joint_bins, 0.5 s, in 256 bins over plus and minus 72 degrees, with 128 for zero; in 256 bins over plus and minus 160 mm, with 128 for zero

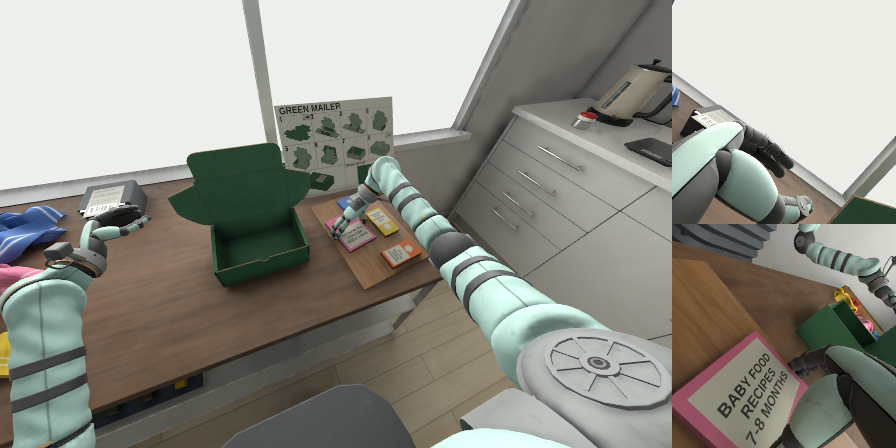R joints 53 36 -13 54 122 -123 -53, 556 -271 775, -1 4 -100, -23 97 5, 81, tips 13 -19 99, 18 94 102, 3 94 103. L joints 26 14 11 102 56 -46 69, 629 223 930, 55 -82 -14, -83 -56 0, 30, tips 13 -18 104, 17 -61 105, 3 -61 105. Torso joints 197. Base. Head -22 39. Camera 167 -32 1314, 59 -29 -75, -36 -93 7

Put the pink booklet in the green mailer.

128 134 127 140 137 125 141 255 128 128 128 128 128 128 128 128 128 128 128 128 128 128 128 128 96 128 128 128 128 128 128 128 128 128 128 128 128 128 128 128
